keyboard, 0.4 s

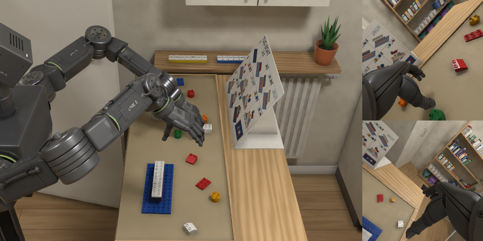R 15 841 944, 0 100 0, 100 0 -1, 81, tips 13 -10 103, 18 89 104, 3 90 105, -11 90 102, -24 88 86. L 47 1096 1285, -1 100 -1, -99 -1 13, 54, tips 13 -5 105, 20 -72 106, 5 -71 105, -9 -34 55, -18 -33 50. Base. Camera 1172, 1 64 77, 100 -1 0

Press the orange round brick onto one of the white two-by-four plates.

L> d38 f5 w78 e2 x1 thumb 0 -2 -1 ring 0 1 0 little 0 0 1
